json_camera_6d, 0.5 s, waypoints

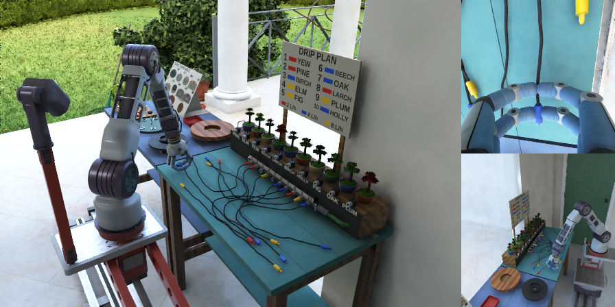R -228 67 1813, 16 83 54, -86 39 -33, 0, tips 18 -7 132, 18 7 131, -18 11 130, -18 -11 129. Base. Camera 915, 0 -89 -46
{"arm": {"position": [-0.228, 0.067, 1.813], "rotation": [0.483, 0.407, -0.775, -0.860, 0.386, -0.333], "gripper": 0.000, "thumb": [0.018, -0.007, 0.132], "index": [0.018, 0.007, 0.131], "middle": [-0.018, 0.011, 0.130], "ring": [-0.018, -0.011, 0.129]}, "base": [0.000, 0.000, 0.000]}

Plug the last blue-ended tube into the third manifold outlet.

{"arm": {"position": [-0.163, 0.030, 1.805], "rotation": [-0.021, 0.458, -0.889, -1.000, 0.011, 0.029], "gripper": 0.000, "thumb": [0.018, 0.010, 0.118], "index": [0.018, -0.018, 0.112], "middle": [-0.018, -0.011, 0.114], "ring": [-0.018, 0.010, 0.114]}, "base": [0.000, 0.000, 0.000]}
